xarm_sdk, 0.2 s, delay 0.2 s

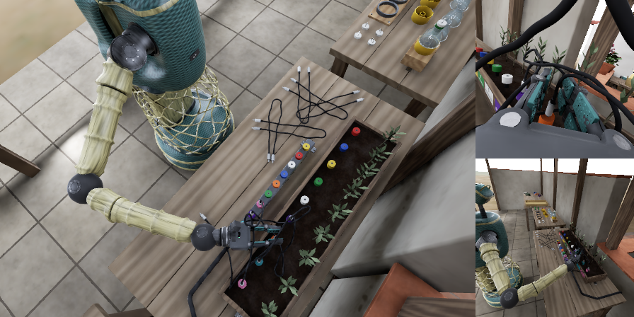R 901 -440 157, 80 60 0, 60 -80 -1, 24. Camera 931 -605 1100, -28 30 -91, 81 59 -5
arm.set_servo_cartesian([901.2, -440.3, 156.7, -52.0, -89.6, -91.4])
arm.set_gripper_position(185)

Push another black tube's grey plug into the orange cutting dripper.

arm.set_servo_cartesian([884.7, -454.9, 151.1, -181.9, -85.9, 38.5])
arm.set_gripper_position(261)
